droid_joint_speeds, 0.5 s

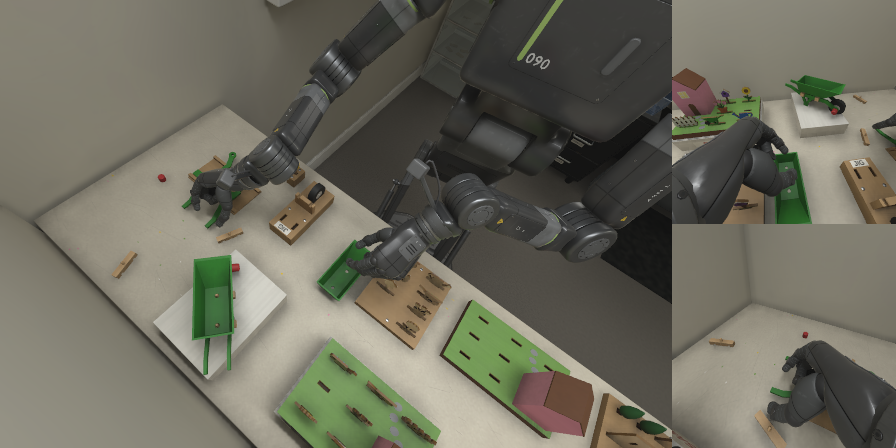R joints 2 33 -7 95 -11 -77 119, 441 -482 833, 50 -5 -86, -9 -100 0, 33, tips 15 14 124, 15 80 125, 6 43 74, -10 40 66, -21 39 59. L joints 20 2 -54 103 0 -68 72, 390 -150 917, 1 -56 -83, -100 -1 0, 13, tips 15 -27 124, 16 -67 126, 6 -43 75, -10 -40 66, -21 -39 60. Torso joints 394. Base. Camera 649 -136 1457, -47 -13 -87, -48 87 13

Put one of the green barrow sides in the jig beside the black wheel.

[0.01, -0.05, -0.03, -0.14, -0.05, 0.11, 0.04, 0.85, 0.000, 0.013, 0.000, 0.000, -0.016, 0.000, 0.000, 0.000, 0.000, 0.000, 0.000, 0.000, 0.000, 0.000, 0.000, 0.00, 0.00, 0.00, 0.00, 0.00, 0.00, 0.00, 0.86, 0.000, 0.000, 0.000, 0.000, 0.000, 0.000, 0.000, 0.000, 0.000, 0.000, 0.000, 0.000, 0.000, 0.000, 0.000, 0.000, 0.000, 0.000, 0.000]
